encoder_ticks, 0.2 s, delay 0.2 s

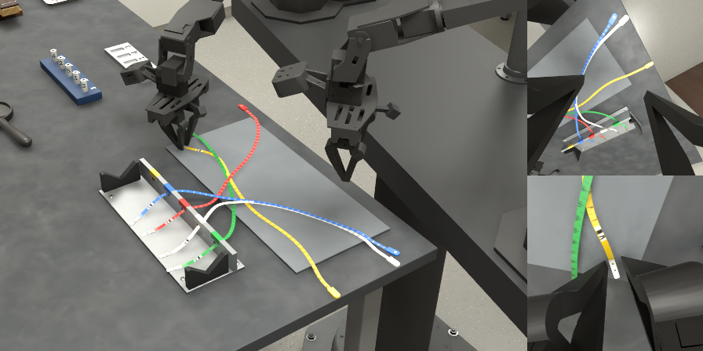R joints 43 56 50 0 74 94, 480 -78 17, 2 1 -100, 77 63 2, 16. L joints 32 -2 112 0 70 -6, 344 295 179, 1 -1 -100, 62 79 0, 65. Camera 842 1137 859, -32 -74 -59, -92 39 1
2539,2681,2614,2045,2887,3117,16,2410,2022,3319,2046,2842,1977,65

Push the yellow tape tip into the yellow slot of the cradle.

2539,2681,2614,2045,2893,3115,10,2410,2022,3319,2046,2842,1977,65
